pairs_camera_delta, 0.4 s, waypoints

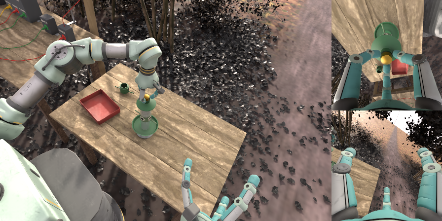R 123 164 428, 48 -62 62, 86 46 -21, 142, tips 0 -82 147, 71 41 147, -71 41 147. L -86 -62 842, -11 60 79, -34 73 -59, 33, tips 0 25 146, 21 -12 147, -22 -13 146. Base. Camera 1661, 11 -60 -79

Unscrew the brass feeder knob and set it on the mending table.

R: position x=+0 y=+0 z=+0 rotation rx=-0.1 ry=+0.0 rz=+0.0 | L: position x=+0 y=+0 z=+0 rotation rx=+0.0 ry=+0.0 rz=+0.3 grip=-9 thumb thumb_x=+0 thumb_y=-5 thumb_z=+0 index index_x=-4 index_y=+3 index_z=+0 middle middle_x=+4 middle_y=+2 middle_z=+0 | base forward=+0 left=+0 turn_left=+0.0
